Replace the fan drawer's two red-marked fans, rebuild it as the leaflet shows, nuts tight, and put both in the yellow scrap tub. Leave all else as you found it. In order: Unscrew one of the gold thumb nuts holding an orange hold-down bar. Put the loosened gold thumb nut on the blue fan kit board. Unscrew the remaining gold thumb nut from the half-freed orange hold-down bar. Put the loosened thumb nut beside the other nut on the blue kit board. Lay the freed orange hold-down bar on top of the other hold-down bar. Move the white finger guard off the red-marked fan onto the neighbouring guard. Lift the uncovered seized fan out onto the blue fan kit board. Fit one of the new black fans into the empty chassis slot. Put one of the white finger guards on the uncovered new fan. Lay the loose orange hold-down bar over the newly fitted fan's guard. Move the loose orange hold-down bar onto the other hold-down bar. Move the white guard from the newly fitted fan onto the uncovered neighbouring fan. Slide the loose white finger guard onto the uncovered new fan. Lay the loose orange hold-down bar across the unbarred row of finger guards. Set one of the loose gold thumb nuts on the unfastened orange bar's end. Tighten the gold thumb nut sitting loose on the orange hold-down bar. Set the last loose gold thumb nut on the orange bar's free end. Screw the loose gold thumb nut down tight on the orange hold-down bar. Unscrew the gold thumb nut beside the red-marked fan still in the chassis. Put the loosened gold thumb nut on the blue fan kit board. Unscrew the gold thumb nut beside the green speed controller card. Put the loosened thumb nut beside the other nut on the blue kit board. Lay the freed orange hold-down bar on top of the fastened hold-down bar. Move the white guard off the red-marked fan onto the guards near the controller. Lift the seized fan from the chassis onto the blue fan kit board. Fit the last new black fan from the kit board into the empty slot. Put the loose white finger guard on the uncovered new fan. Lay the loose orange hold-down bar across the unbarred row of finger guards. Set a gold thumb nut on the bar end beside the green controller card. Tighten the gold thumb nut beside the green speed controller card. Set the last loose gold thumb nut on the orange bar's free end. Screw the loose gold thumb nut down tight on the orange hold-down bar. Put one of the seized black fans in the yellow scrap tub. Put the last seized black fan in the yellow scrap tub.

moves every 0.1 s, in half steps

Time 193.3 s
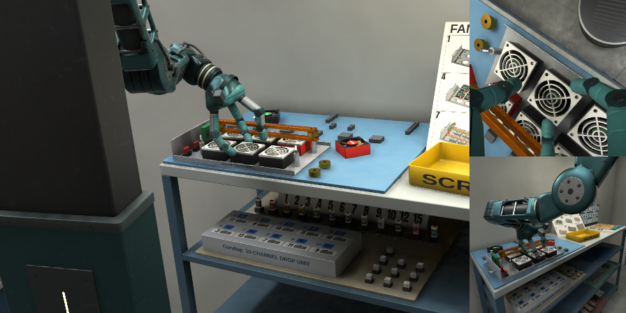C521 R494630612534592480422540549071t500453652i537521653m463521653e450573568

hold
hold
Ri505503500m495503500
Ri506503500m494503500
Ri506504500m494503500
hold
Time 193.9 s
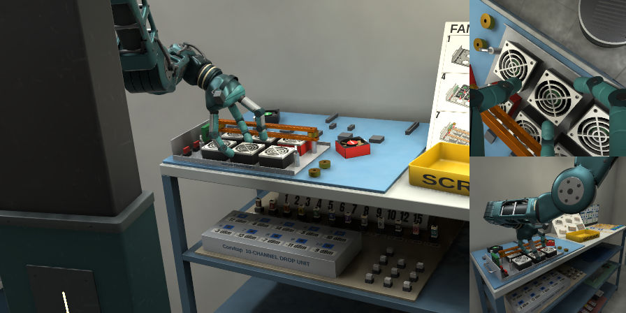C521 R494630612534592480422540549077t500453652i541523653m459524654e450573568

Ri501501500m500500499
Ri499500500
hold
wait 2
R501478502i498499500m501499500
R504456505501496504500
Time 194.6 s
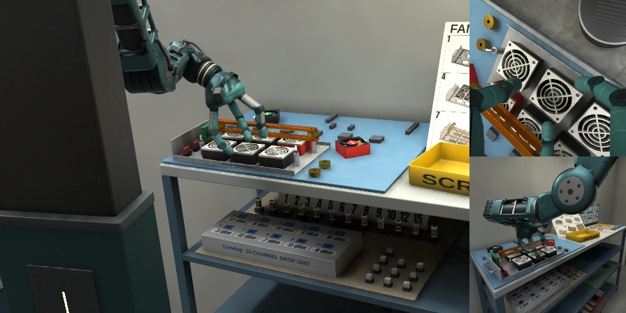C521 R494627612534592480422540548078t500453652i541524653m459524653e450573568

R513448518502484513500
R526454536504470526500
R542468556509454540500
R552486569512442548500
R546500561514446539500
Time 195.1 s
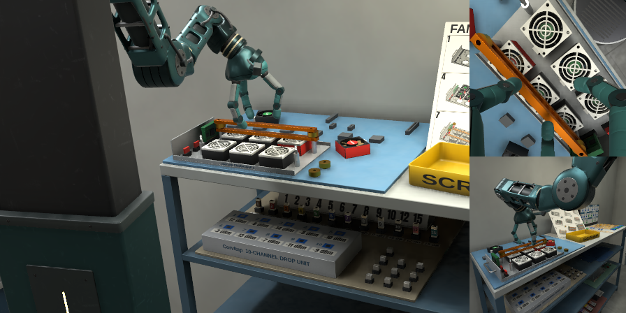C521 R503619625509599494402510517077t500453652i541523653m459523653e457571569

R532506544514462527500
R515506524511480515500
hold
hold
hold
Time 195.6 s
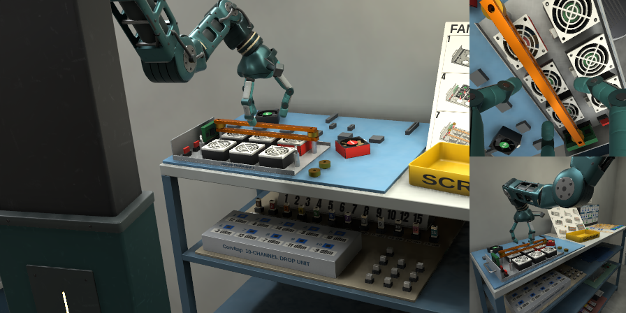C521 R505620630500600501400500504077t500453652i541523653m459523653e462570570

R500502500
hold
R499508498
R496516498497500500500
R494524499
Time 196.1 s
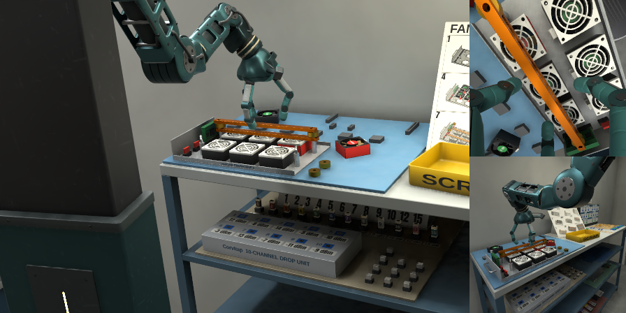C521 R505623629500600499400500504077t500453652i541523653m459523653e462570570

R496526501
R500522500
hold
R500502500
hold
hold
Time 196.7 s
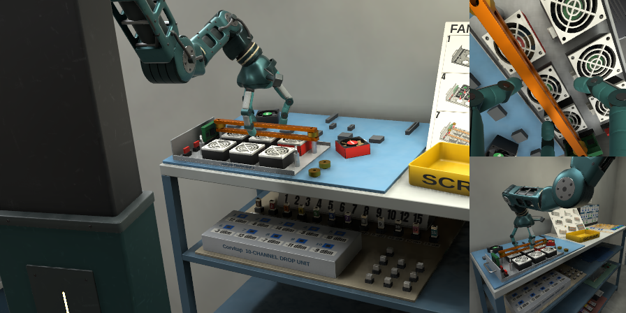C521 R504626629500600499400500505077t500453652i541523653m459523653e461570570

R500500500
Rt500511501i491495500m509495500
Rt500516500i489494503m514492500
Ri490494503
Ri489493502
Ri485492499
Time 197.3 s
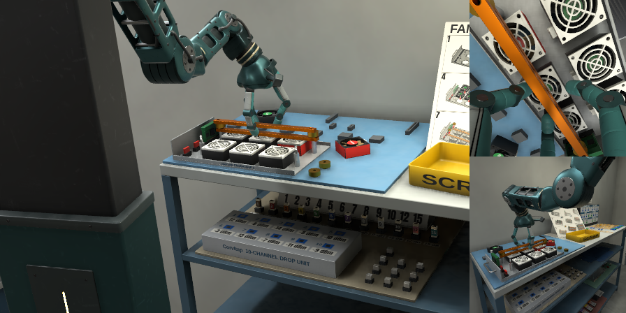C521 R504626629500600499400500505049t500468652i530517656m472516653e461570570

Ri484491498
Ri484491496
Ri484491495
hold
Ri490494496
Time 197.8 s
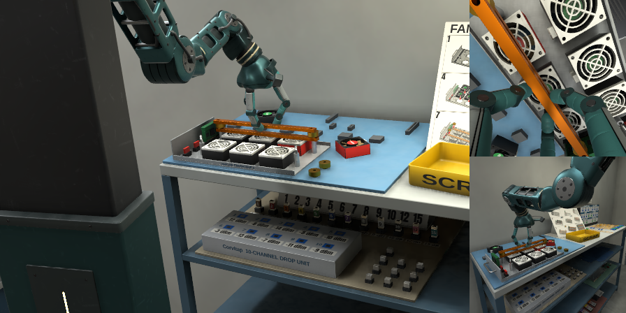C521 R504626629500600499400500505033t500469652i510506653m473516653e461570570

Ri485491492
Ri483490490
Ri482489488m502499499
Ri481489486
Rt500502500i481489486m503498498
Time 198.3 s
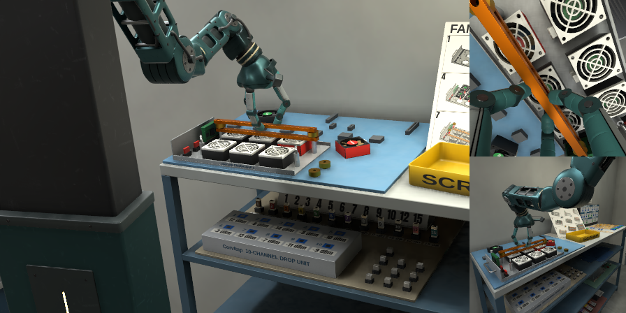C521 R504626629500600499400500505033t500468653i508505652m472516653e461570570

Rt500503500m504498498
hold
hold
R496484491
R489472481
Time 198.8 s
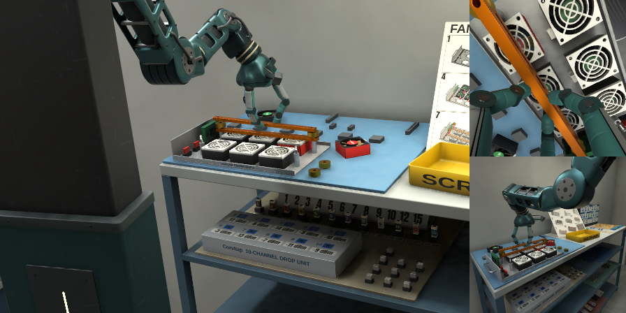C521 R504624628500600499400500505032t500468653i508505652m472516652e461571569

R475476459
R466488438
R461498429
R462504434500498500500
R473516453
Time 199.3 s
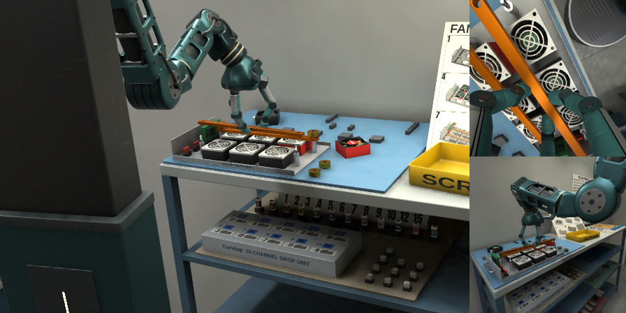C521 R495622613501600500400501504032t500468653i508505652m472516652e454578555

R485524476
R495520494
hold
hold
hold
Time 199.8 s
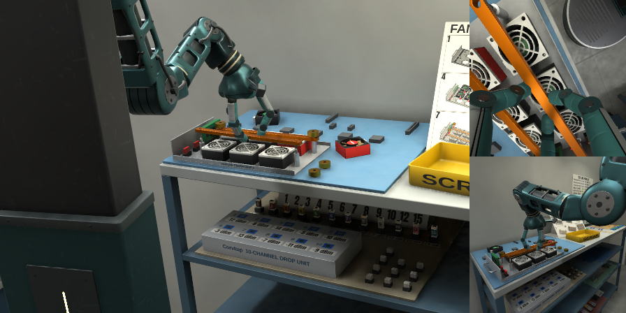C521 R494626611500600500400500504032t500468653i508505652m472516652e453580551

hold
hold
R500498500504502495500
R499498498507502490500
R496498498506500491500
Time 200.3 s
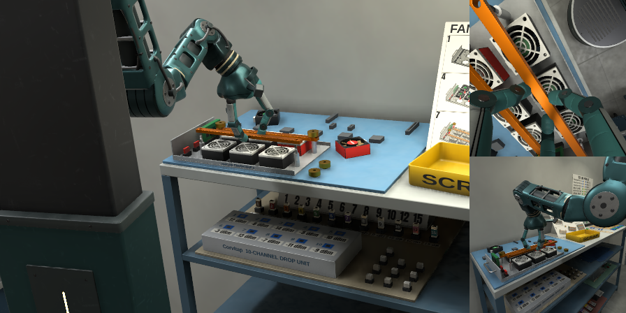C521 R494626611505600503400505505032t500468653i508505652m472516652e452580550

hold
hold
hold
R503500500
R503502500
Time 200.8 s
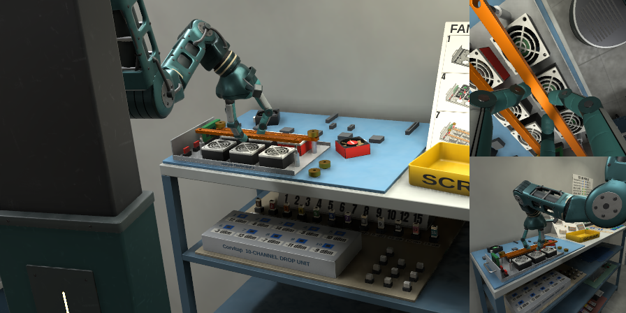C521 R494625611505600503400505504032t500468653i508505652m472516652e451580549

R501504502
R500506500
R500506500
R500508500
R500506500
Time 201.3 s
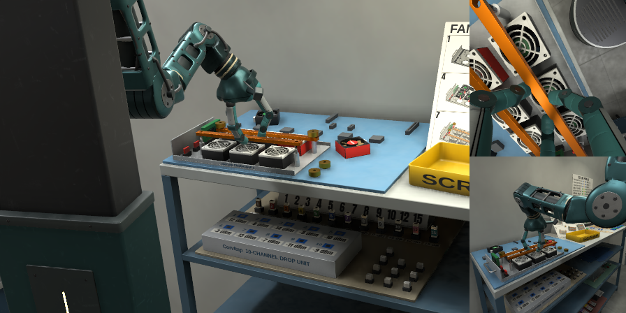C521 R494627611506600503400505504032t500468653i508505652m472516652e451580549

R500506500
hold
hold
R500496497503502498500
R500488497506502495500
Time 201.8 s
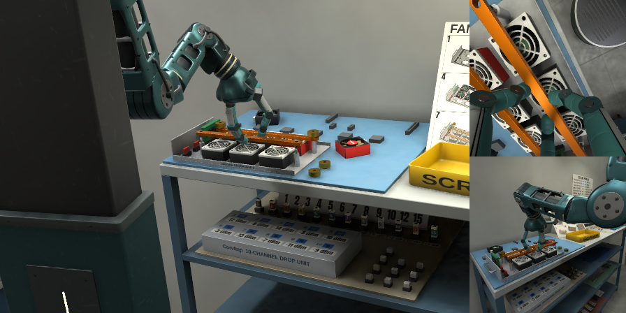C521 R494627611507600505400507505032t500468653i508505652m472516652e451581548

R500490497
hold
hold
R500498500
hold
R500500500502500499500
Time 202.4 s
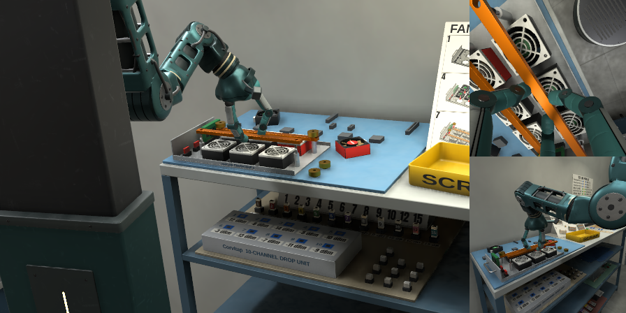C521 R494626611508600506400507505032t500468653i508505652m472516652e451581547

R498500501
R498502501
R498504501
R500506500
R500508500
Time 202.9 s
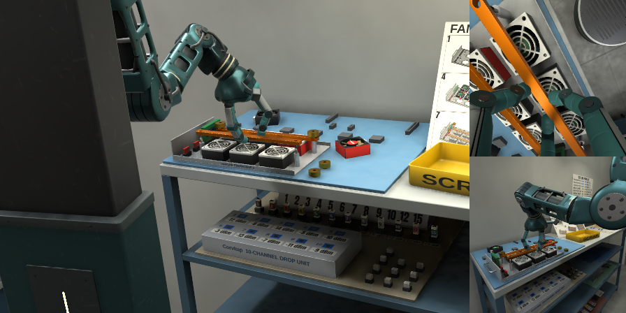C521 R494627611508599507400508505032t500468653i508505652m472516652e450581546

R500506500
R500504500
hold
hold
R498496501
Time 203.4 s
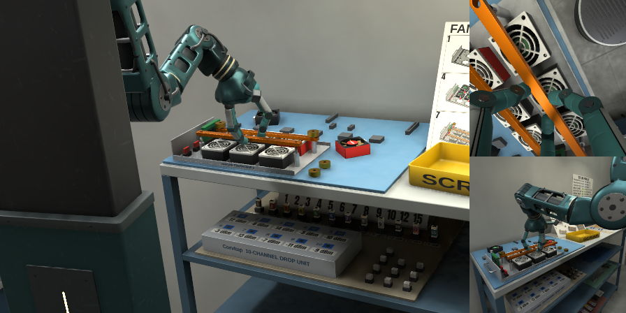C521 R494627611508599507400508505032t500468653i508505652m472516652e450581546

R497488502
R497488502
hold
hold
hold
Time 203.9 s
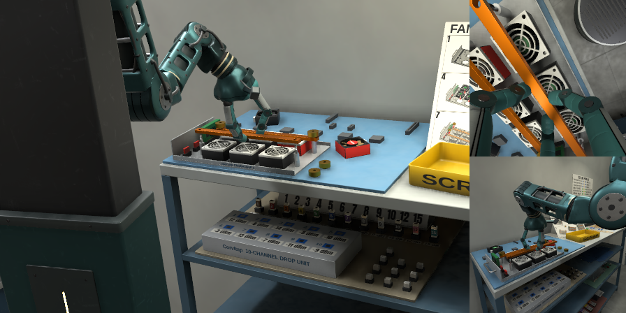C521 R493626611508599507400508505032t500468653i508505652m472516652e450581547

R502500499500498500500
hold
R500502500
R500504500
R500508500
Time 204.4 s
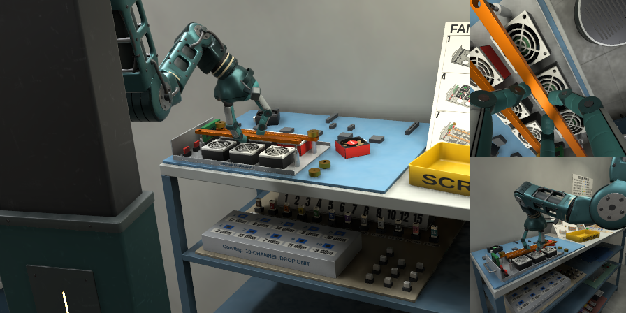C521 R494626611508599507400508504032t500468653i508505652m472516652e450581547

R500508500
R499506498
R499504498
R500502500
hold
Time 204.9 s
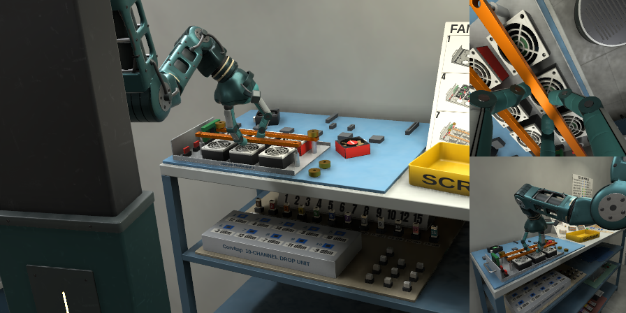C521 R494628611508599507400508504032t500468653i508505652m472516652e450581546

hold
hold
R500510500
R500518500
R500516500
hold
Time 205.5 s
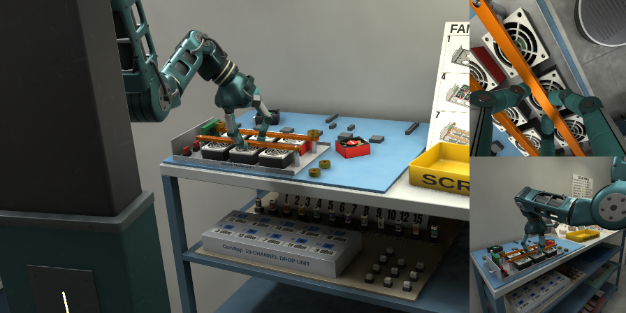C521 R494630611508599507400508505032t500468653i508505651m472516652e450581546

hold
R501504502
hold
R500502503
R498504501
R497504500
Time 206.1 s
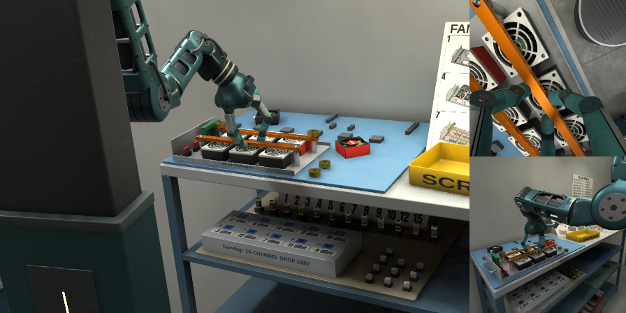C521 R494630611508599507400508505032t500468653i508505651m472516652e450581546

R499502498
R500504497
hold
R502502499
hold
